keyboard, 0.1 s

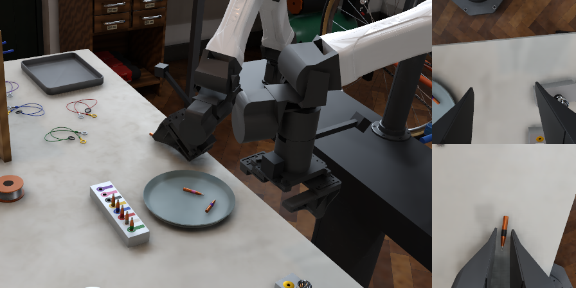R -51 672 1124, -46 83 32, 60 2 80, 17. L 206 573 796, 4 100 5, 58 1 -81, 75. Camera 686, 6 52 85, 99 -11 0

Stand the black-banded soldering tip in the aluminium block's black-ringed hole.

R> x4
